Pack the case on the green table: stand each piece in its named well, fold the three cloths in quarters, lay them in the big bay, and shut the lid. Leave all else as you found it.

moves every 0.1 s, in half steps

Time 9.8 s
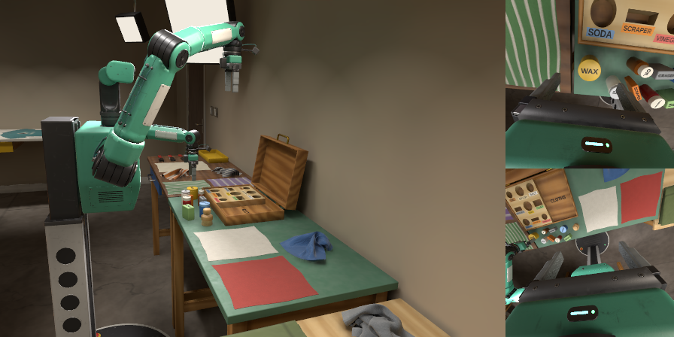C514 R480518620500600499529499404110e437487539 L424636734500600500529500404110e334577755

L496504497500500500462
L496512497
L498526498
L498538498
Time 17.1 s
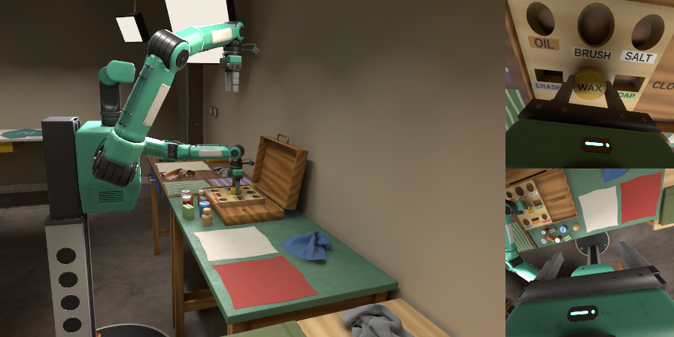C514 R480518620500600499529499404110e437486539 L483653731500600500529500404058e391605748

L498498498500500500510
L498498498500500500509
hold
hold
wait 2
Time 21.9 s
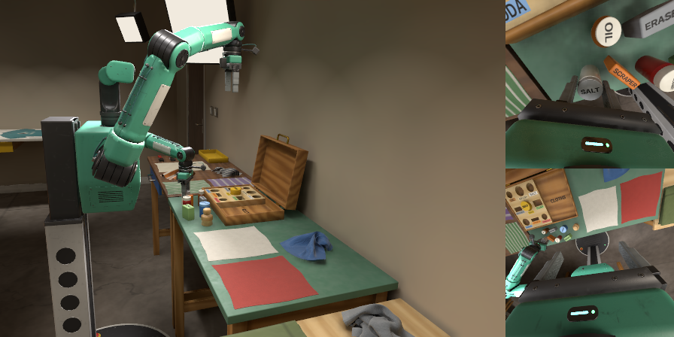C514 R480518619500600500529499404110e437487539 L419655710500600500485500401046e340585756

L498496498500500500495
hold
L498498498
hold
L498498498502500500495
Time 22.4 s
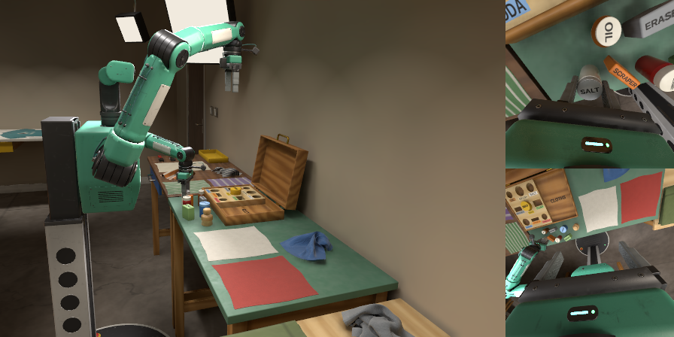C514 R480518620500600499529499404110e437487539 L419655710500600500485500401045e340585756

hold
hold
L498484498
L498468498
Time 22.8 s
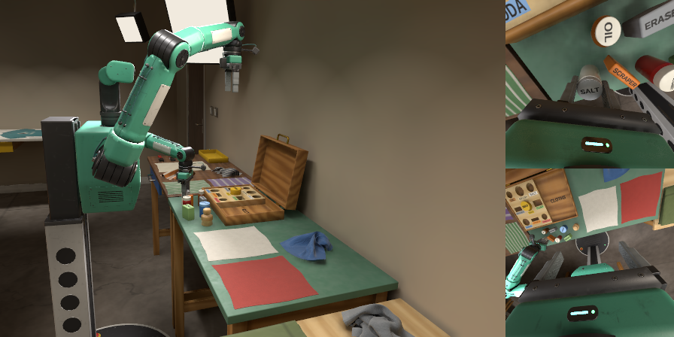C514 R480518620500600499529499404110e437487539 L419654710500600500485500401044e340585756

L498444498
L500424498
L505412497
L513414498498498500500
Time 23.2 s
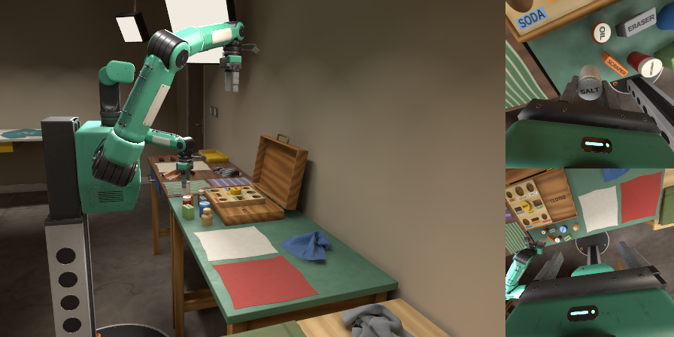C514 R480518619500600499529499404110e437487539 L419639710500600501485501401044e339582756

L540440502498494500500
L570472506500490500500e576538505
L588492508502488500500e593546503
L591498506502488500500e595542497
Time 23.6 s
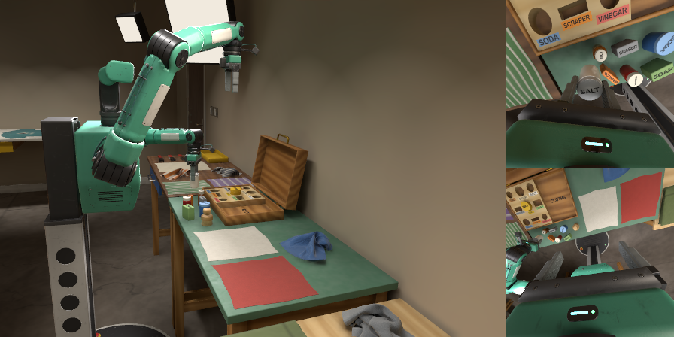C514 R480518620500600499529499404110e437487539 L432631712500600500491500400044e353588757

L589498506500488500500
L587498505500486498500
L586498507500486498500
L586498507500488498500
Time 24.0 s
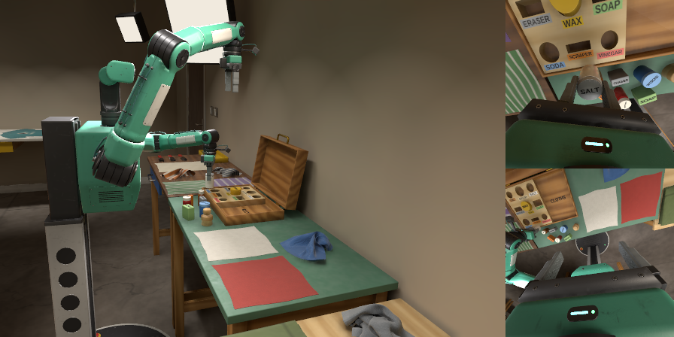C514 R480518619500600500529499404110e437486539 L452631714500600500501500400044e371596755

L590498508502488500500
L588500508502488500500
L586498507500488498500
L586498507500488498500
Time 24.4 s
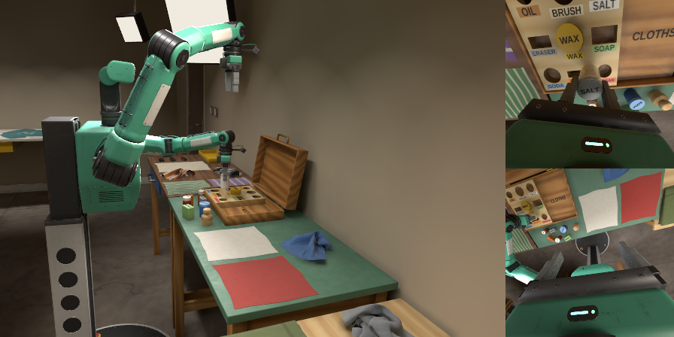C514 R481518620500600499529499404110e437486539 L471632716499600500510500401044e388599750

L586498507500488498500
L588498508502488498500
L588498508502488498500e575490464
L588498508500488498500
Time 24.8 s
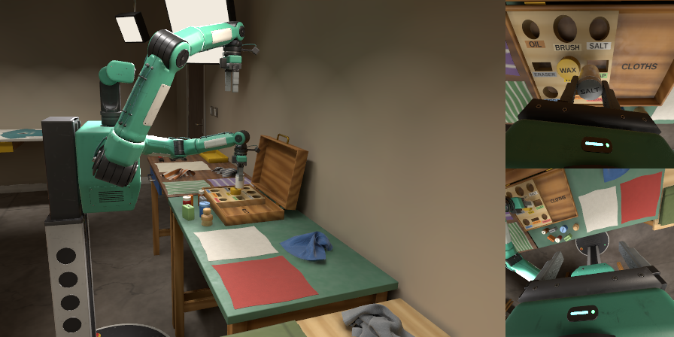C514 R480518620500600499529499404110e437486539 L491632718499600500519500402044e404599743

L586498509500486498500
L584502509502488498500
L566522505502490498500
L544544503
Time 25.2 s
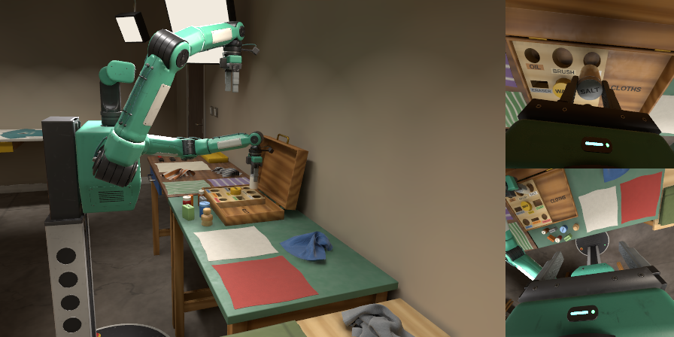C514 R480518620500600499529499404110e437486539 L507632720499600499527500404044e418598734

L520544502500496498500
L504532501500498498500
L496516499
hold
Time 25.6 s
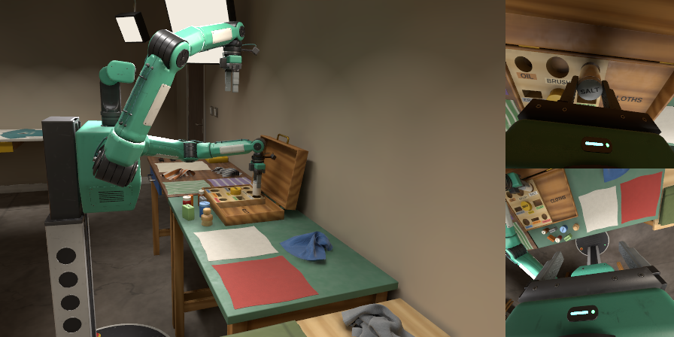C514 R480518620500600499529499404110e437486539 L511641721500600500530500404044e419601732

hold
hold
L499498496
L499500496
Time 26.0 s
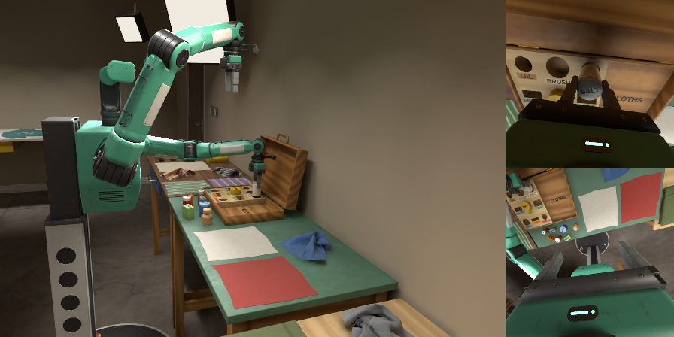C514 R480518619500600500529499404110e437486539 L511641721500600500529500404044e419601732

L497504495
L497506495
L498508498
L498508498
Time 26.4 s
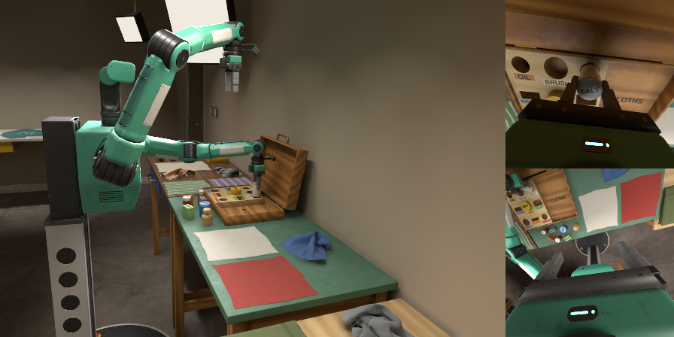C514 R480518620500600499529499404110e437486539 L511643721500600500529500404044e419602732

L498508498
L498508498
L498508498
L496508497
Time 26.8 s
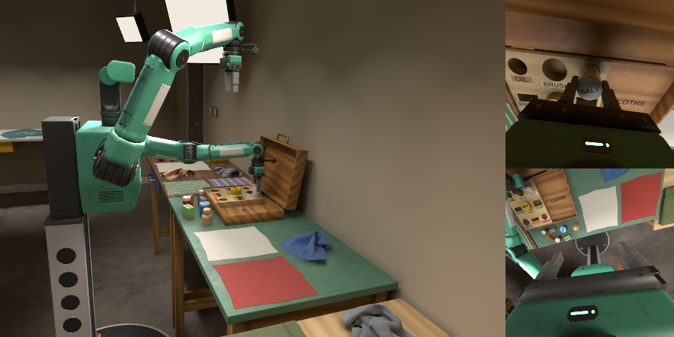C514 R480518620500600499529499404110e437486539 L511646721500600500529500404044e419603732

L496508497
L498508498
L498508498
L498508498
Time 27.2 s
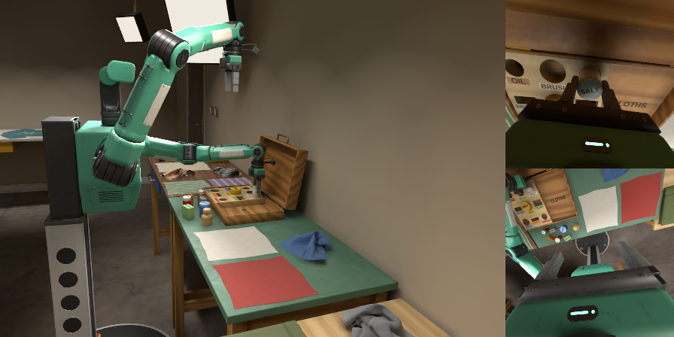C514 R480518620500600499529499404110e437486539 L511648721500600500529500404044e418604732

L498508498
L498508498
L498508498
L498508498
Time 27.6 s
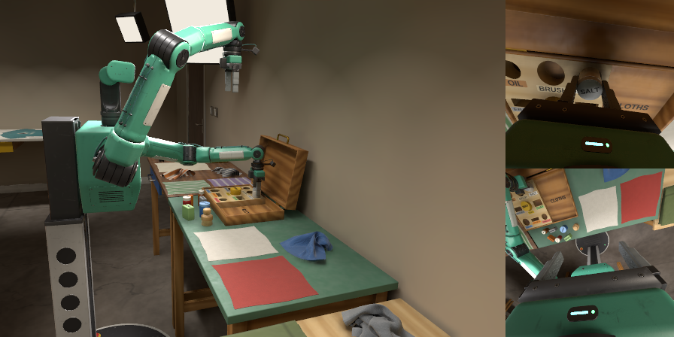C514 R480518620500600499529499404110e437486539 L511651721500600500529500404044e418605731

L498508498
L498508498
L498496498
hold
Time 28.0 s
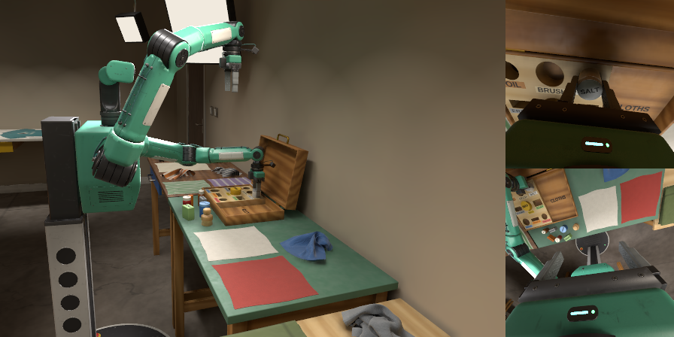C514 R480518619500600500529500404110e437486539 L511652721500600500529500404044e418606731

hold
hold
hold
hold
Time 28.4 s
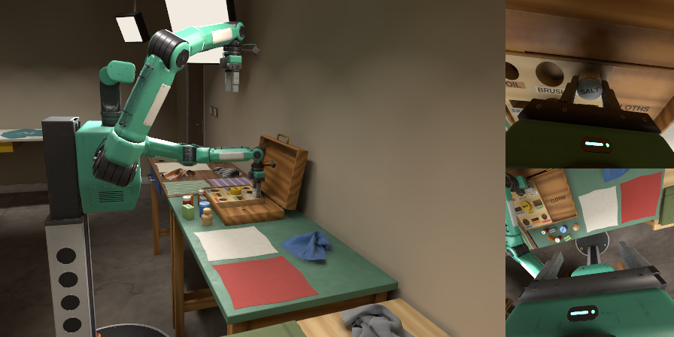C514 R480518620500600499529499404110e437486539 L511652721500600500529500404044e418606731

L498498498500500500510
L498498498500500500509
hold
hold
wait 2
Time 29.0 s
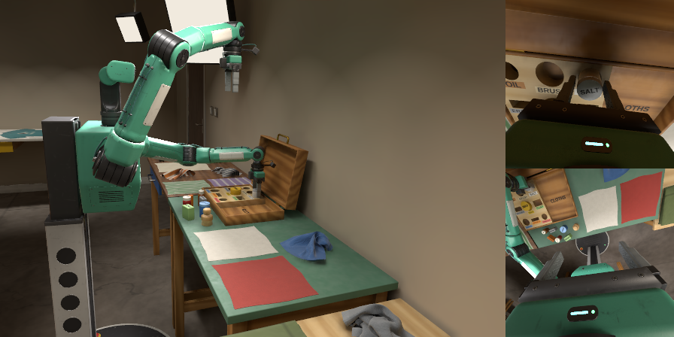C514 R480518619500600500529499404110e437486539 L511652721500600500529500404053e418606731

L498484498
L496468497
L495442497
L485430493500502500517
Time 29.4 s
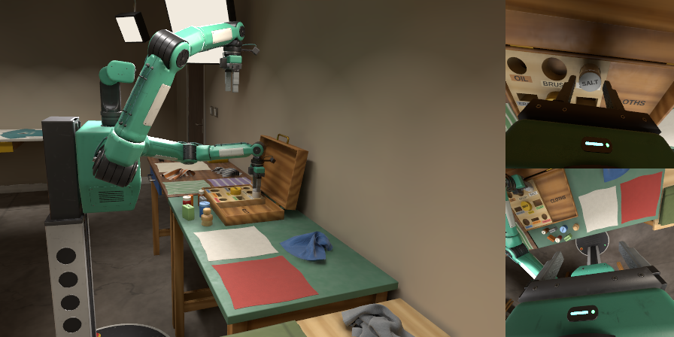C514 R480518620500600499529499404110e437486539 L510646721500600500530500404053e418603732

L458442485500512500500
L429470479500522500500
L411488476500528500500
L409496473500528500500e437504540
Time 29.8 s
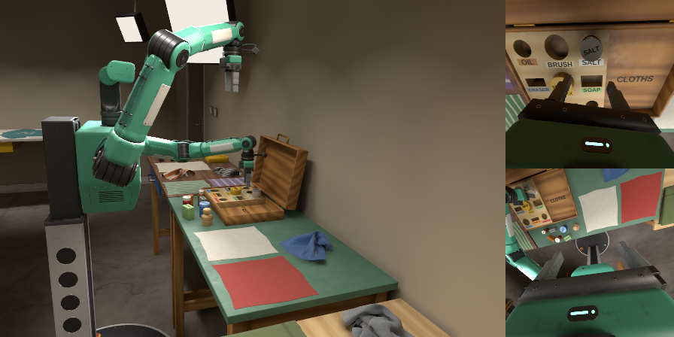C514 R480518619500600500529500404110e437486539 L498638717501600500516500401070e409603739

L408498473500528502500
L410498471500526502500
L410500471500526502500
L408500471498528502500
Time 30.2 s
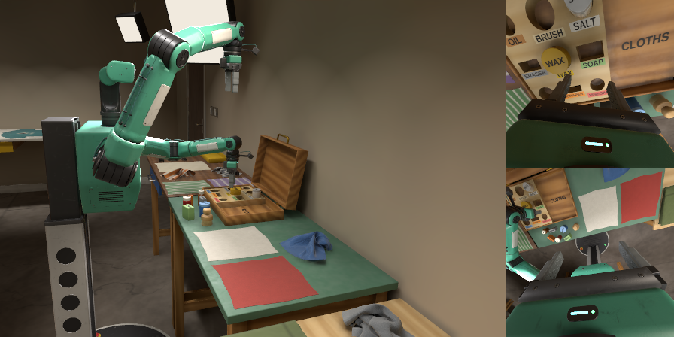C514 R480518619500600500529500404110e437486539 L476638711500600501494501400070e395603747

L406498473498528500500
L408498473500526500500
L409498473500526502500
L408498471500528502500
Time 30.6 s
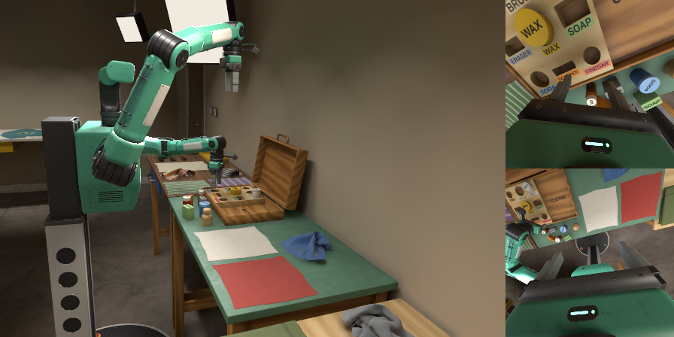C514 R480518620500600500529499404110e437486539 L459638706500600501477501403070e381602752

L408498471500528502500
L408498473500526502500
L409498473498526500500e434474515
L411498474498526500500e436472512
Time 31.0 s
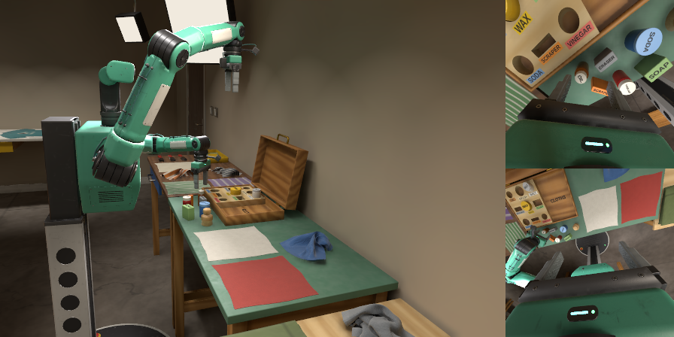C514 R480518620500600500529500404110e437486539 L437638700501600500456501410070e366598755

L411502474500526502500e439474510
L423508476500524502500e448478506
L452516484500514500500e465486503
L481522492
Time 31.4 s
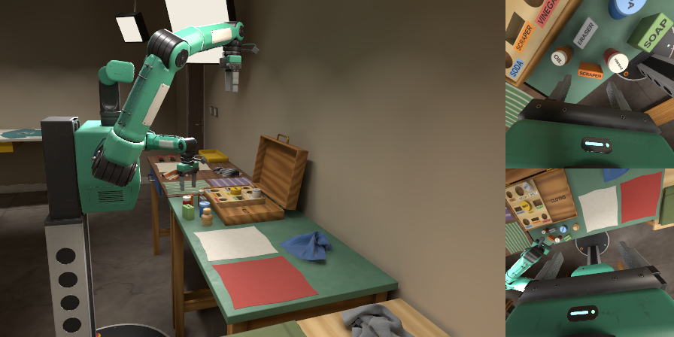C514 R480518619500600500529500404110e437486539 L424641696501600501444501417070e355593757

L496516497
L498506498500500502500
L498498498
hold
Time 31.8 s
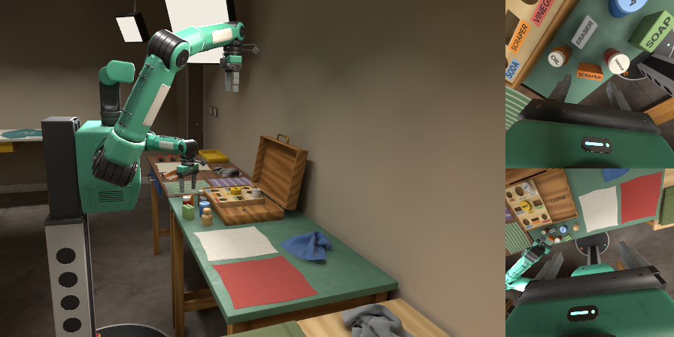C514 R480518620500600499529499404110e437486539 L424642696500600500444500417070e355593757

L498498498
L498504498
L500512498
L498524498
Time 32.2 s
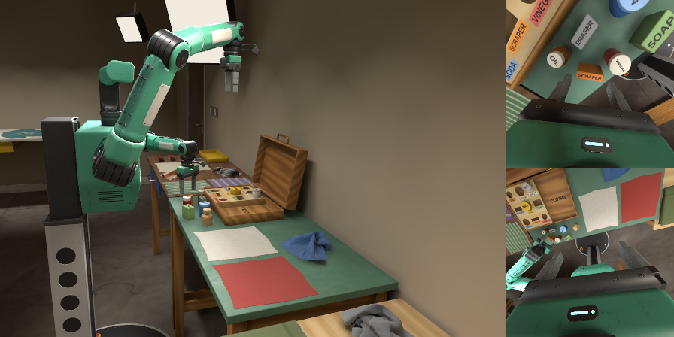C514 R480518619500600500529499404110e437486539 L424644696500600500444500417070e354594757

L498536498
L496540497
L496538497
L498528498
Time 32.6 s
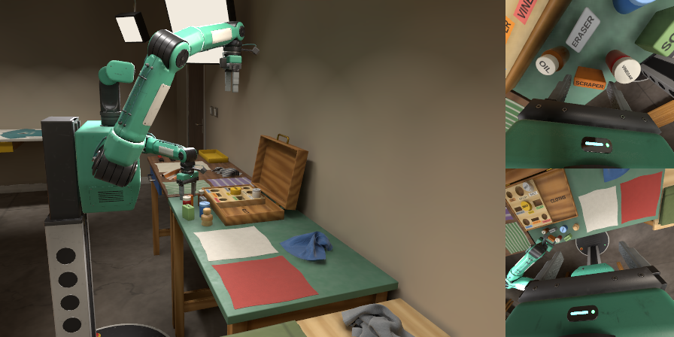C514 R480518620500600500529499404110e437486539 L424653696500600500444500417070e354596756

L499518496
hold
L498500498
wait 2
L498498500500500500495
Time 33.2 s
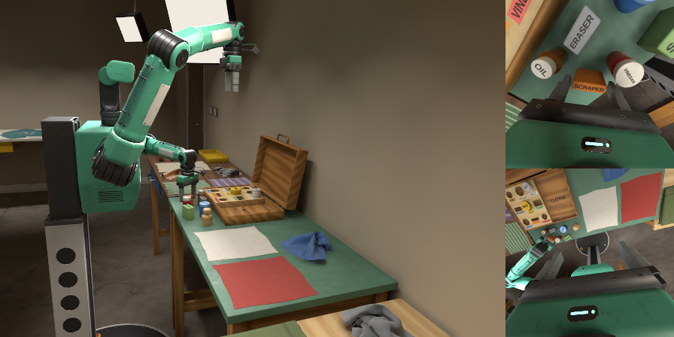C514 R480518619500600499529499404110e437486539 L424655696500600500444500417070e354597756

hold
L498498498
L499498496500500498495
hold
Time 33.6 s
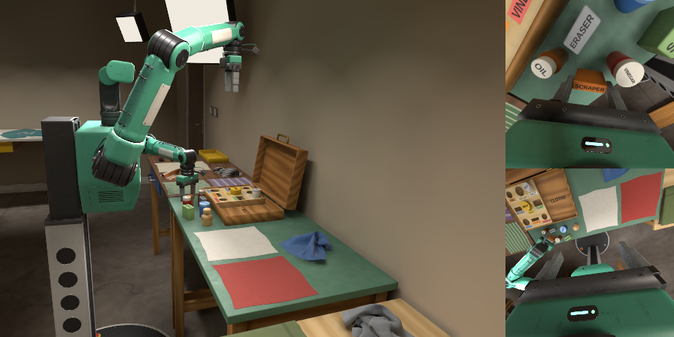C514 R480518620500600499529499404110e437486539 L424655696500600500444500417060e353597756

L498498498500500500495
hold
L500498498500500500495
hold
L498498498
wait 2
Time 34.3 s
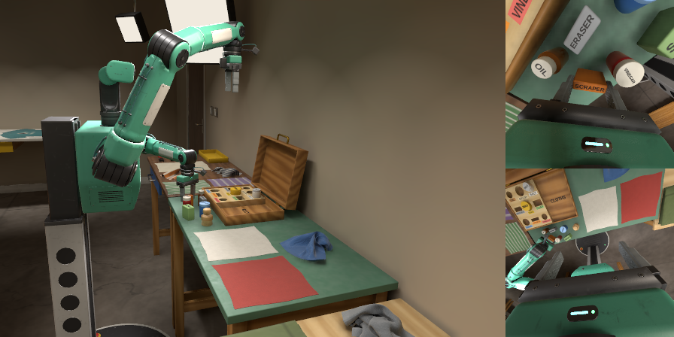C514 R480518620500600499529499404110e437486539 L424655696500600500444500417060e353597756

L498484498
L498468498
L500442498
L500420498
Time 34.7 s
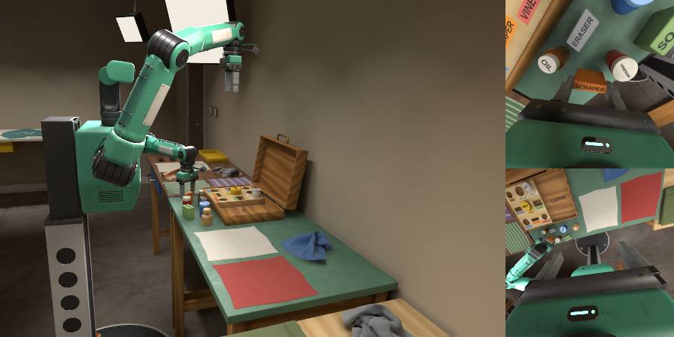C514 R480518620500600499529499404110e437486539 L424648696500600500444500417060e354595756

L504410501
L509416506500496500500
L522446513500484500500
L534474521500472500500
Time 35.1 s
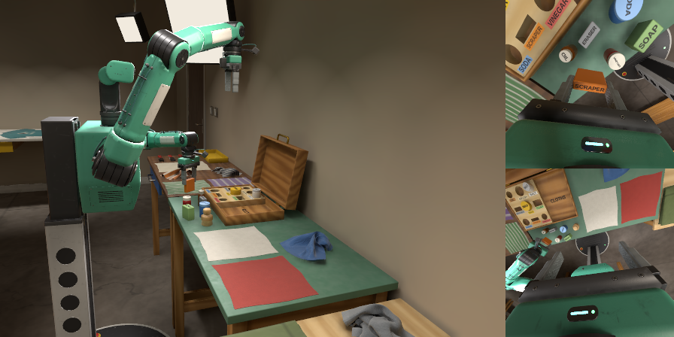C514 R480518619500600500529499404110e437486539 L426632698501600500448500415060e356592757

L541492529502466502500
L545498532502464500500
L545500532500464500500
L543498529500466498500
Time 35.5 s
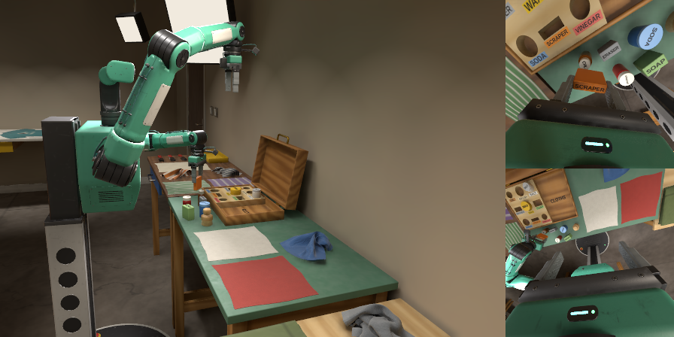C514 R480518620500600499529499404110e437486539 L436632705499600500472500404060e361594756

L543498529502466498500
L545498532502466498500e525506497
L545498532500466500500e529502496
L545498530500466500500
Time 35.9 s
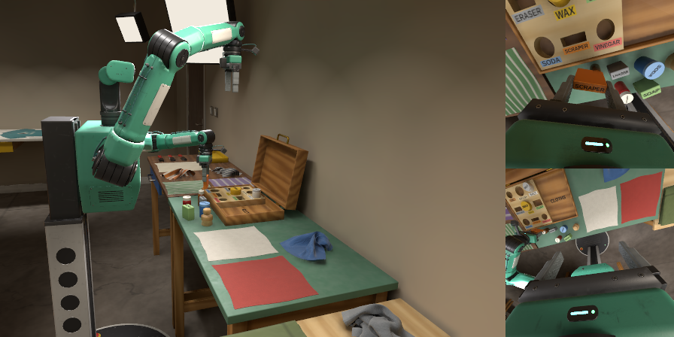C514 R480518619500600500529499404110e437486539 L446632712500600500497500400060e366595756

L543498529502466500500
L543498531502466498500
L543498531500466498500
L541502527500468498500
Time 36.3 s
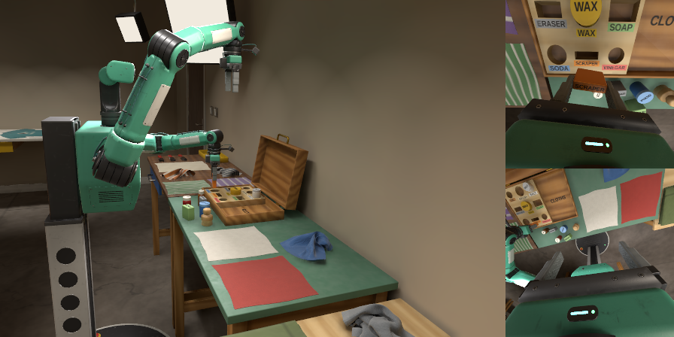C514 R480518620500600499529499404110e437486539 L455632719500600500523500403060e372597755

L532522521502476500500
L522542515502484500500
L509544506500492498500
L500532500
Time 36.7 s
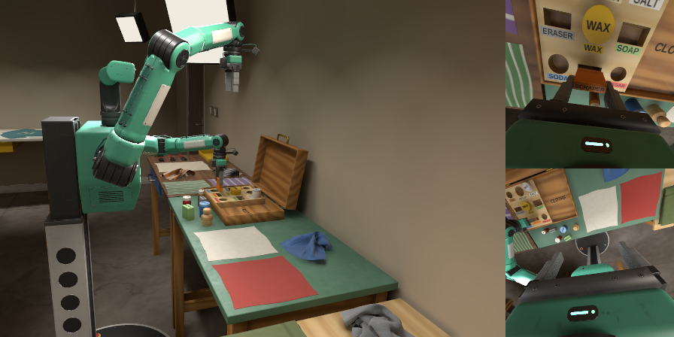C514 R480518620500600499529499404110e437486539 L461639723500600500535500406060e375600754

L498516500
hold
hold
hold
L497498495
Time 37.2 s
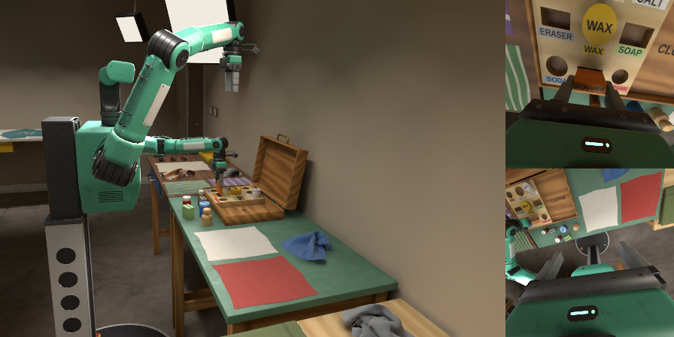C514 R480518619500600500529499404110e437486539 L461641723500600500535500406060e374600754

L495502497
L495506497500498500500
L495508497
L496508497
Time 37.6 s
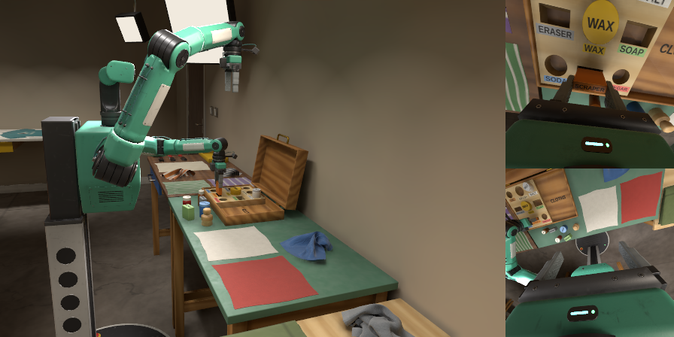C514 R480518620500600499529499404110e437486539 L460643723500600500536500407060e373601754

L498508498
L498508498
L498508498
L498508500
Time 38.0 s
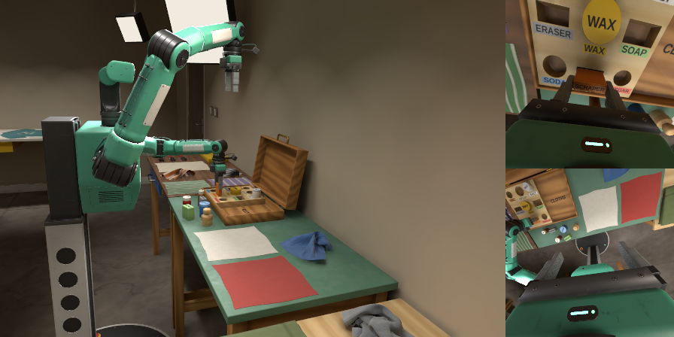C514 R480518620500600499529499404110e437486539 L460645723500600500536500407060e373601754

L500508498
L498508498
L498510498
L498510498
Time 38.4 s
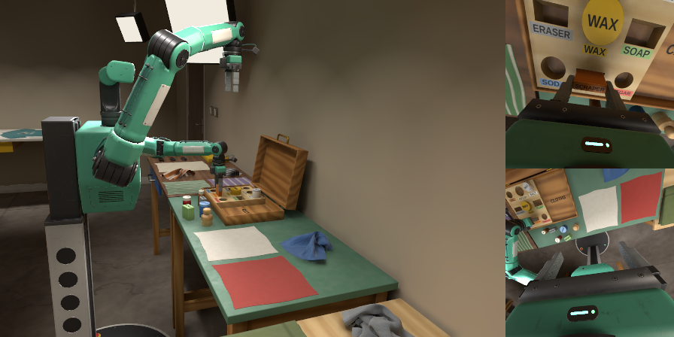C514 R480518620500600499529499404110e437486539 L460648723500600500536500407060e373602753

L498508498
L498508498
L498508498
L498508498
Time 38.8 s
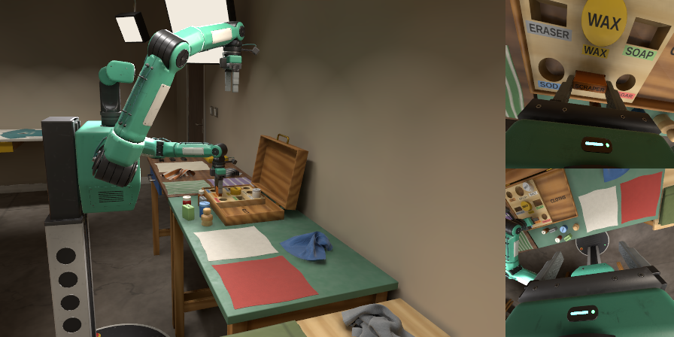C514 R480518620500600499529499404110e437486539 L460650723500600500536500407060e372603753

L498508498
L498510498
L498510498
L498508498
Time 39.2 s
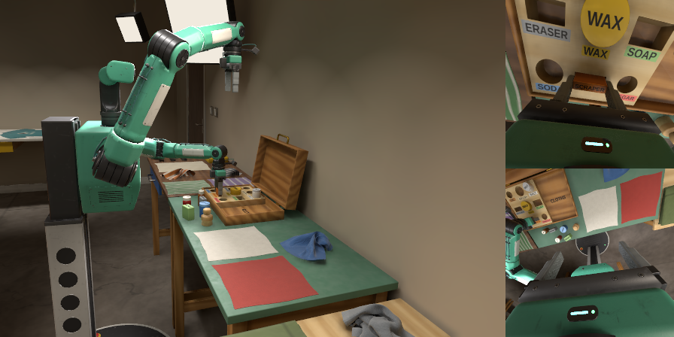C514 R480518619500600500529499404110e437486539 L460652723500600500536500407060e372604753

L498498498
hold
hold
hold
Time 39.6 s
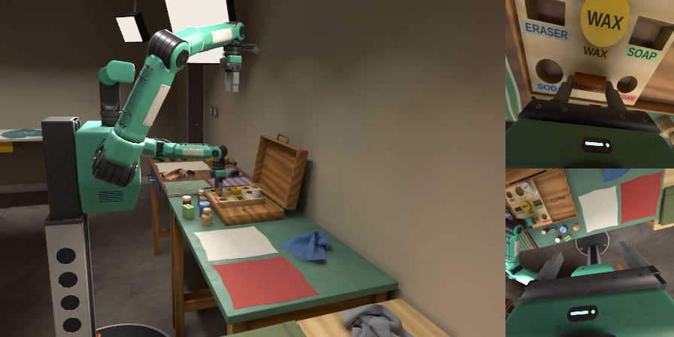C514 R480518620500600499529499404110e437487539 L460652723500600500536500407060e372604753

hold
hold
L498498498500500500510
L498498498500500500509
hold
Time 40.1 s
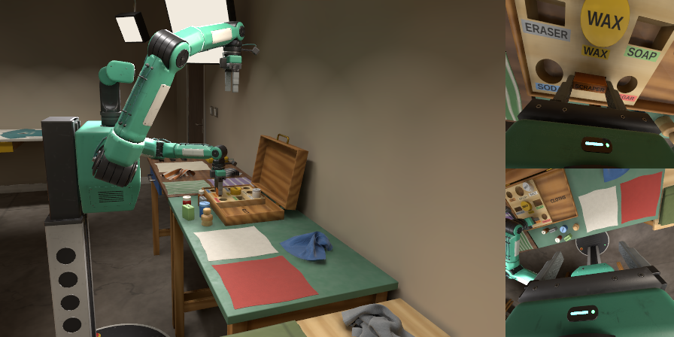C514 R480518620500600499529499404110e437486539 L460652723500600500536500407060e372604753

hold
hold
hold
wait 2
L498484498
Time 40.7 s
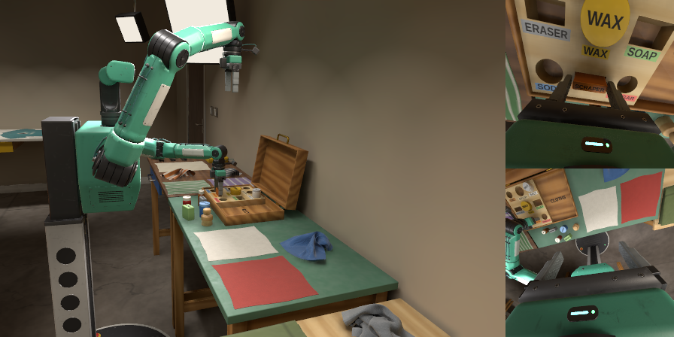C514 R480518620500600499529499404110e437486539 L460652723500600500536500407069e372604753

L498468498
L497442495
L493428493500502500495
L488442487500514500500
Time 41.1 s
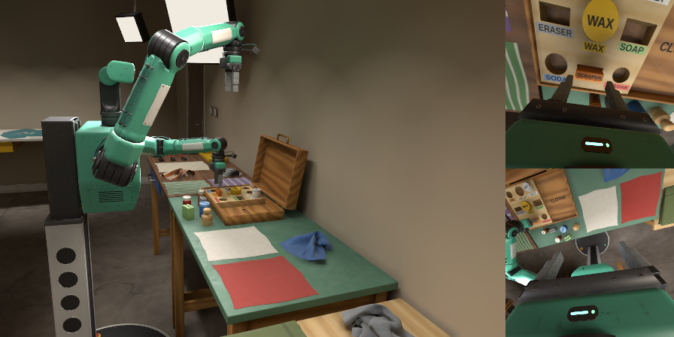C514 R480518619500600499529499404110e437486539 L459641722501600500535500406064e373601754

L481468482500526500495
L476486479500532500500
L474494476500532502495
L472496476500532502500
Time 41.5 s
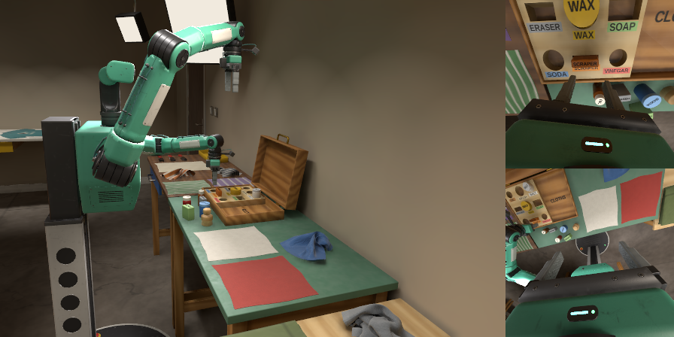C514 R480518620500600499529499404110e437486539 L454638718500600500512500401054e371599754

L470498476500532500495
L471498474500534500500
L471498474500534500500
L472496476500532500500
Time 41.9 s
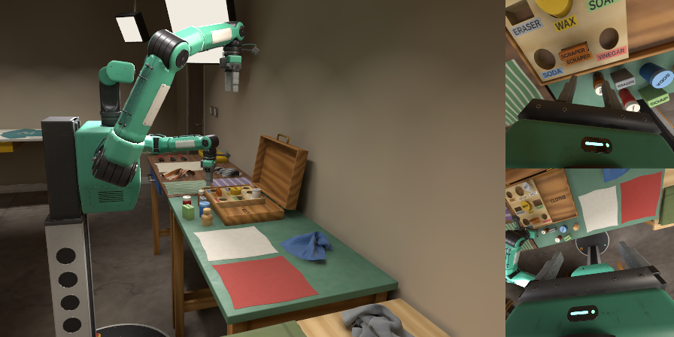C514 R480518619500600499529499404110e437486539 L448638713500600500487500401049e368598755

L470498476500532500500
L471498474500534500500
L473498474500534500500
L474498478500532500500
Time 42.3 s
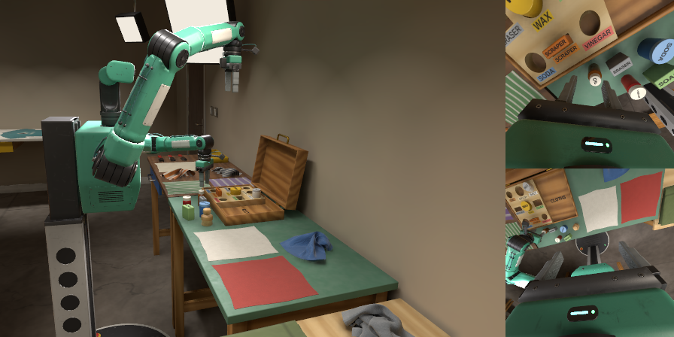C514 R480518619500600499529499404110e437486539 L443638708500600500466500406049e365597756

L477502481500528500500
L485508485500518500500
L490514490
L495512495
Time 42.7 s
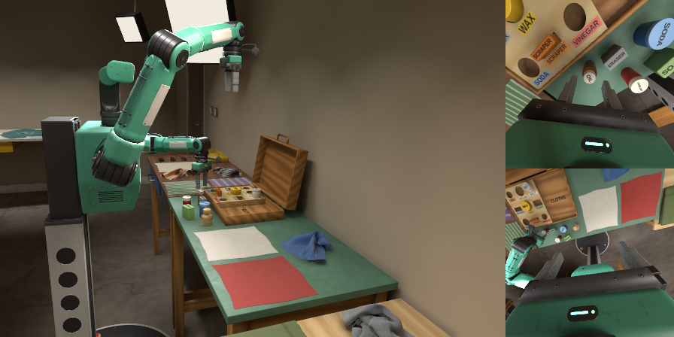C514 R480518619500600499529499404110e437486539 L440641706500600500453500412049e363597756

L496504497500500500500
L498498498
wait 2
L500504498
L498514498
